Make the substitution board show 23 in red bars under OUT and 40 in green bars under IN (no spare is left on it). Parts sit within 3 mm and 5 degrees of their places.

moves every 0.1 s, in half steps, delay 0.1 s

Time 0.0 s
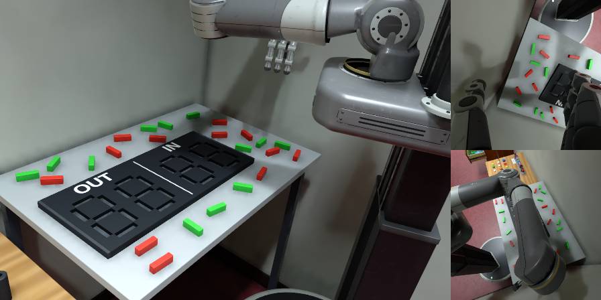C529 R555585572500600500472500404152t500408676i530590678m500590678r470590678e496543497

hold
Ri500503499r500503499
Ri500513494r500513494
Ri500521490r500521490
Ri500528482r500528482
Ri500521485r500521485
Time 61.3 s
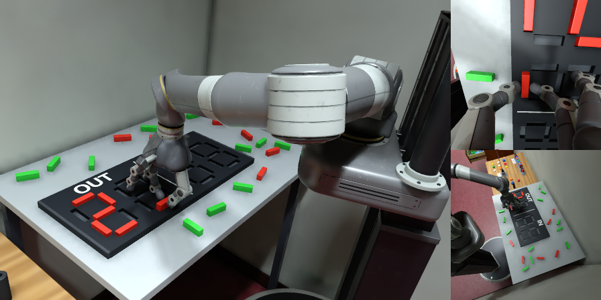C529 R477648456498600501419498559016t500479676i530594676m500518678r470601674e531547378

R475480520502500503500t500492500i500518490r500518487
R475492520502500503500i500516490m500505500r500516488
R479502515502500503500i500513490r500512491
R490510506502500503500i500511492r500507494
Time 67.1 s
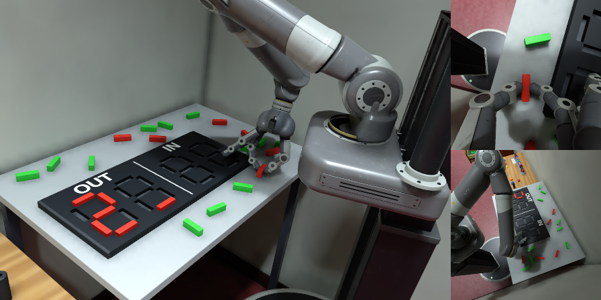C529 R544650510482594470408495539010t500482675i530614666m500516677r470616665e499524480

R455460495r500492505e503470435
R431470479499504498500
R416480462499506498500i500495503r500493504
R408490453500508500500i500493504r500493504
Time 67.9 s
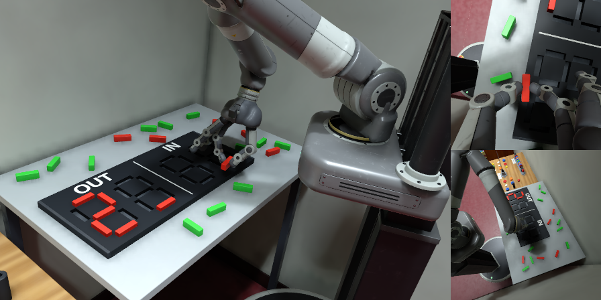C529 R514641497482594472412497547010t500482675i530600674m500516677r470600674e500518441

R406500450498508501500r500496501e518516419
R406500450498508501500e518520421
R406500450500508500500
R406500450500508500500
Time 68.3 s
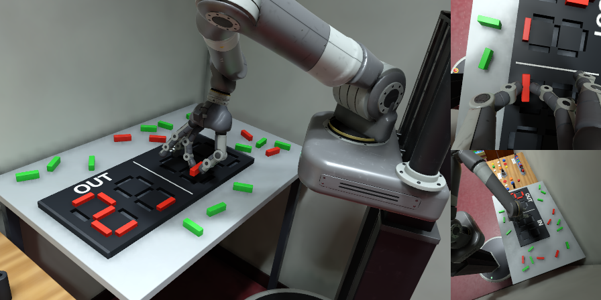C529 R493641485480594472415498552010t500482675i530598675m500516677r470595676e504522422

R409502450499506503500
R414508454499506503500
R424514460498506501500e505536462
R441518468498506501500
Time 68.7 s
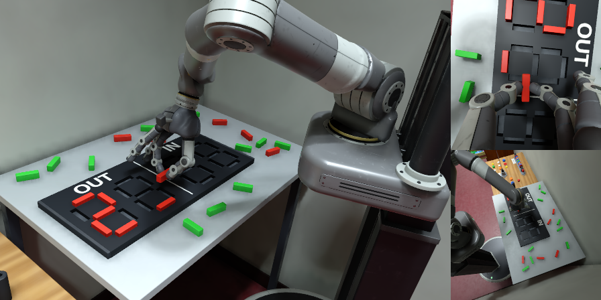C529 R473642475479594473417498556010t500482675i530598675m500516677r470594676e508527410

R459520478
R478514487501502502500
R490506495
R496504498
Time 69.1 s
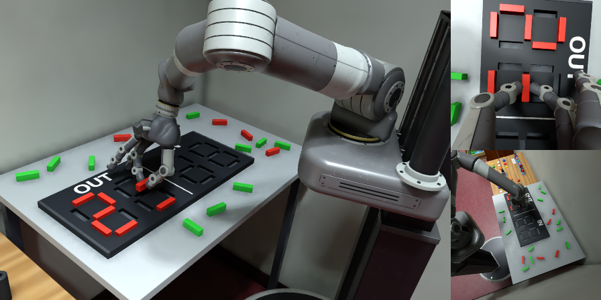C529 R463645469479594473419499559010t500482675i530598675m500516677r470594676e508534406

hold
hold
hold
R503500498501502502500
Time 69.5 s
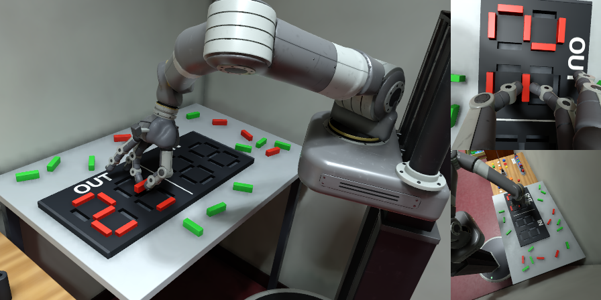C529 R462646469478594474419498559010t500482675i530598675m500516677r470594676e508534405

R505502497
R503506498501500502500
R502512499
R500512500
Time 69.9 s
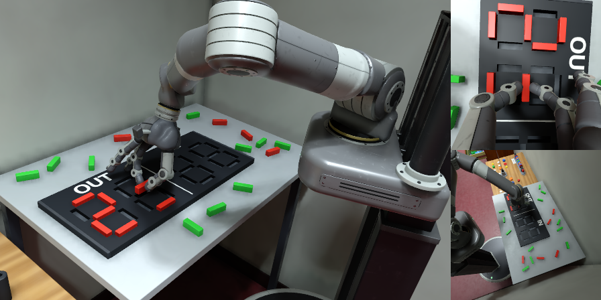C529 R463647468477594474420497559010t500482675i530598675m500516677r470594676e508535404

R500510500
R500508500
R500506500
R500506500
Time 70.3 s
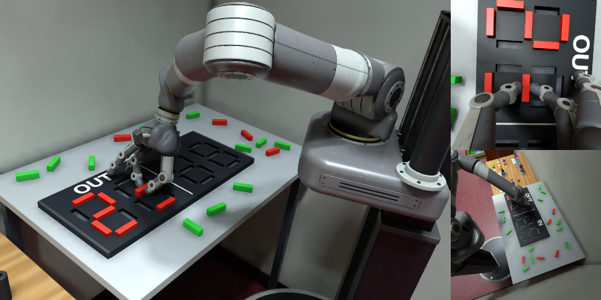C529 R463649468477594474420497559010t500482675i530598675m500516677r470594676e508536404

R500506500
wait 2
Rt500505498m500491497
R500502500t500500501m500499500
R500500500t500498500m500501500
